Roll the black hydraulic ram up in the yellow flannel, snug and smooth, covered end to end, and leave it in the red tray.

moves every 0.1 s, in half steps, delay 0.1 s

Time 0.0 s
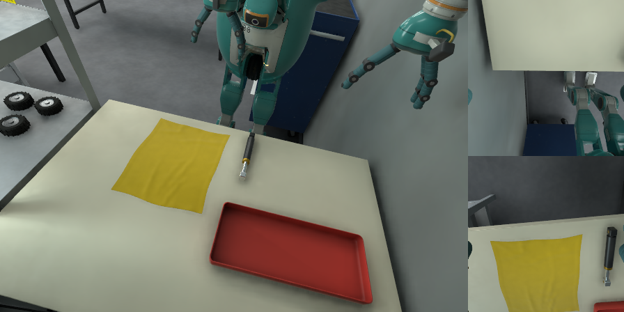C551 R499576419500600500597500474126t500425646i512574647m488574647e431521451 L588562352500600501403499526126t500575645i512426647m488426647e632519410

hold
B504500498
B515502493
B529503486
B542504479
B552504474
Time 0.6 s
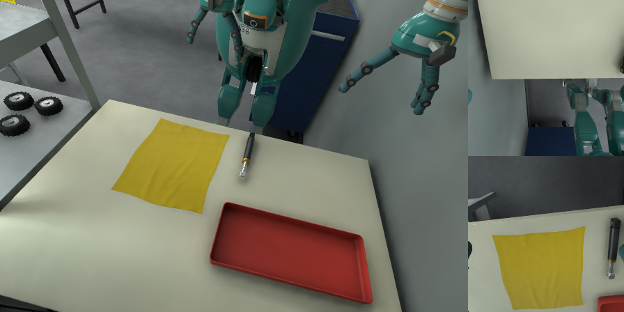C551 R495576412500600499596500471126t500425646i512574647m488574647e428521447 L583561344499600500404499529126t500575645i512426647m488426647e629519402

B558504472
B558505472
B554505473
B547504476
B536503482
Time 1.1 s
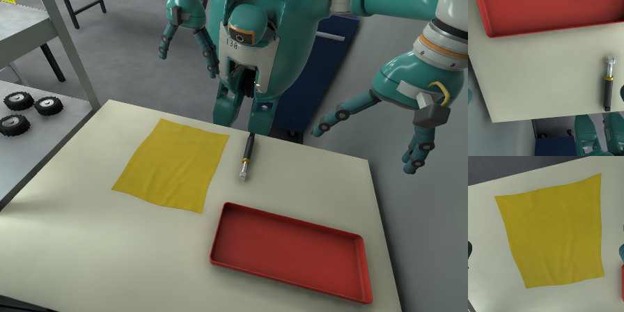C551 R479576386500600500592500461126t500425646i512574647m488574647e417521430 L559562309500600501408499539126t500575645i512426647m488426647e612519363

B523502489
B509501495
hold
hold
hold
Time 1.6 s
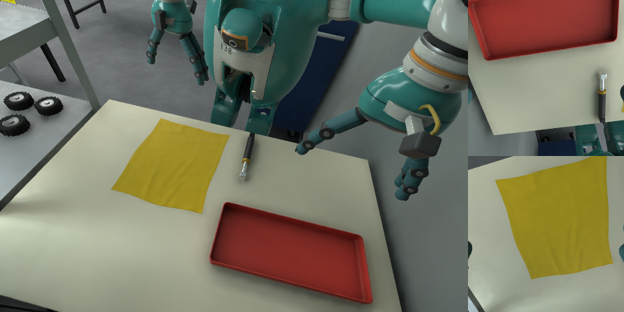C551 R475576381500600500591500459126t500425646i512574647m488574647e413521423 L552562301500600501409499541126t500575645i512426647m488426647e605519350

hold
hold
hold
hold
hold
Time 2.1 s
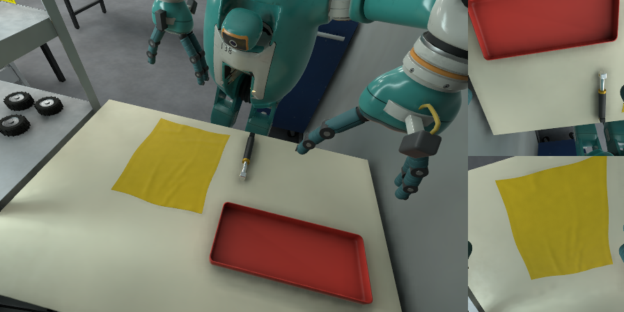C551 R475576380500600500591500459126t500425646i512574647m488574647e413521424 L552562300500600501409499541126t500575645i512426647m488426647e605519350

hold
R495508503500488500500t500504500i500496500m500496500 L494514516500498500500t500496500i500504500m500504500
R489518509500474500500t500512500i500488500m500488500 L489528535t500488500i500512500m500512500
R487522512500470500500 L486532541500496500500t500488500i500512500m500512500
R487520512500470500500t500510499i500490499m500490499 L485532540500496500500t500490500i500511500m500511500
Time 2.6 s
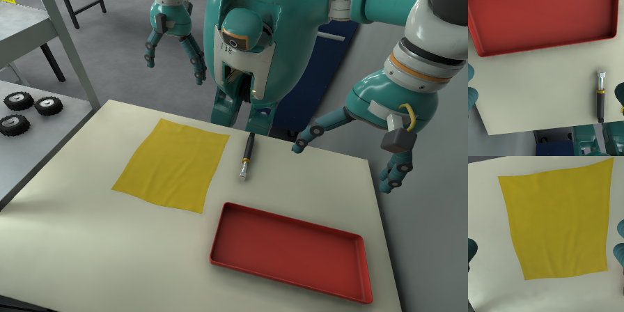C551 R473579382500600500596500471116t500433646i512566647m488566647e412522424 L551566305500600501408500540116t500567646i512434647m488434647e607520350

R485520511500468500500t500507499i500490499m500490499 L486532538500496500500t500493500i500511500m500511500
R487520510500468500500t500506500i500489500m500489500 L487534539t500494500i500511500m500511500
R488520511500470500500t500506500i500488500m500488500 L487532539502496501500t500495500i500511500m500511500
R485520511500470500500t500506500i500487500m500487500 L486532538t500494500i500511500m500511500
R485522511500470500500t500507500i500488500m500488500 L485532540500496500500t500493500i500511500m500511500
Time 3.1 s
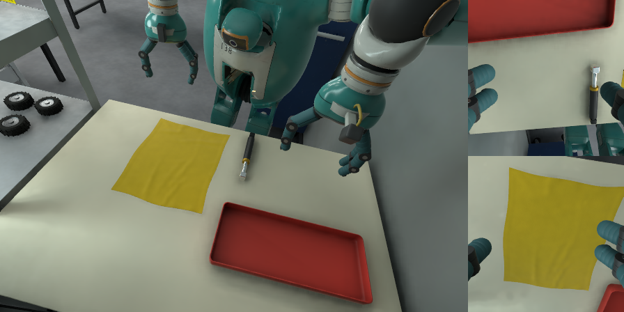C551 R469584385500600500600500500088t500444646i512549647m488549647e408526428 L547575316500600500407500536089t500556646i512450647m488450647e611523351

R487522512500470500500t500508500i500488500m500488500 L485532540500496500500t500492500i500511500m500511500
R487520510500470500500t500509500i500488500m500488500 L487532539500496500500t500491500i500512500m500512500
R487520510500470500500t500509500i500488500m500488500 L487534539t500491500i500512500m500512500
R488520511500470500500t500509500i500488500m500488500 L486532538500496500500t500491500i500511500m500511500
R487522512500470500500t500509500i500488500m500488500 L485532540502496501500t500491500i500505500m500505500
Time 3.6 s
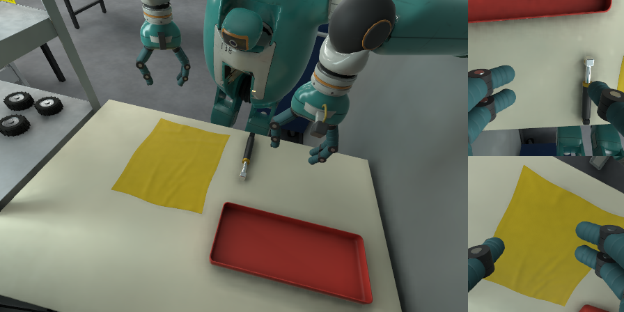C551 R465590388501600500596500529059t500456646i512532647m488532647e405530432 L543584327500600500406500533060t500544646i512467647m488467647e613526351

R485520511500470500500t500512500i500495500m500495500e493504515 L486532538502496501500t500489500i500504500m500504500
R485520511502470501500t500512500i500495500m500495500 L486532538500496500500t500488500
R487520510500470500500t500512500i500497500m500497500 L487532539t500497499i500505499m500505499
R488522511500470500500t500502500i500499500m500499500 L487534539500498500500t500491497i500510497m500510497
R487520512500470500500t500506498i500493498m500493498 L485532540500496500500t500496499i500502499m500502499
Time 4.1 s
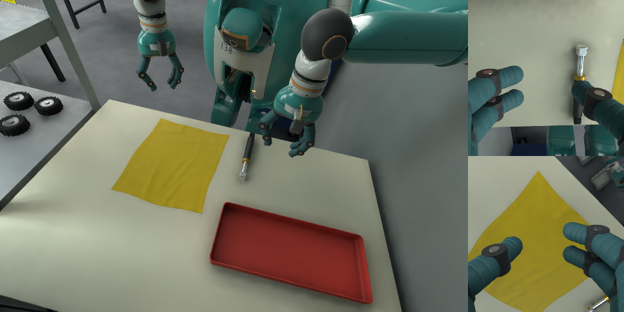C551 R461597391500600500582500558032t500472646i512522647m488522647e402533437 L538594339500600500405500530038t500531645i512475646m488475646e612530350

R485520511500470500500t500504500i500499500m500499500 L485532540500496500500t500491498i500504499m500504499
R487520510500470500500 L486534538502496501500t500500501i500495501m500495501e488510495
R488522511500470500500t500503501 L487534539502496501500t500502501i500496501m500496501
R487520510499470502500t500506498i500496499m500496499 L486530538500496500500
R485522511500470500500t500501500i500501500m500501500 L486532538500496500500
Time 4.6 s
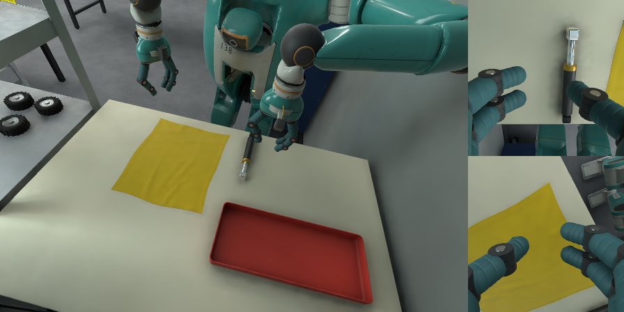C551 R458602394500600500564500577026t500477645i512520646m488520646e400535440 L535602349500600500403500526035t500527645i512474646m488474646e609533349

R487520512500470500500 L485532540
R487520512500470500500 L487534539500496500500
R487520510500470500500 L487532539500496500500
R487522510500470500500 L485532540500496500500
R487522512500470500500 L485532540500496500500
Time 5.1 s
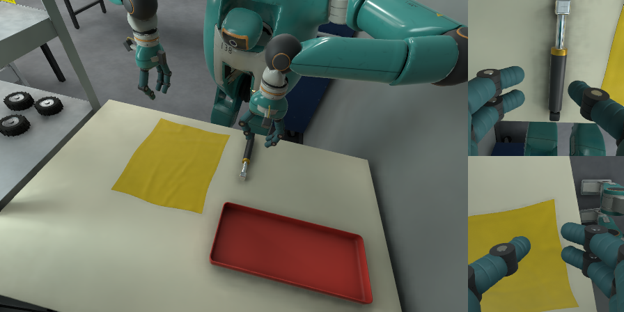C551 R454607396500600500539500592026t500478645i512521646m488521646e398538445 L531611359500600500403500523037t500528645i512474646m488474646e603539347

R488520511500472500500 L487530536
R492510506500482500500 L492518522
hold
hold
L501500498500498500500
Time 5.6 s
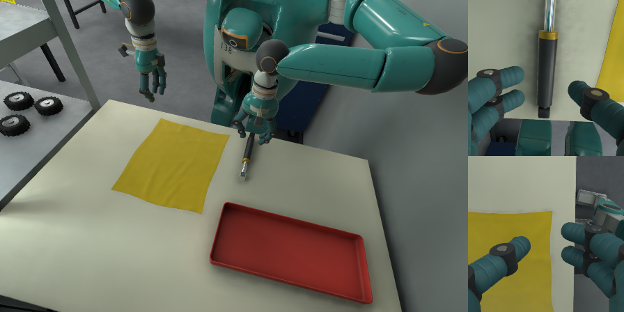C551 R452611398500600500523500597026t500478645i512521646m488521646e397539448 L528616365500600500402500521037t500528645i512474646m488474646e599543346

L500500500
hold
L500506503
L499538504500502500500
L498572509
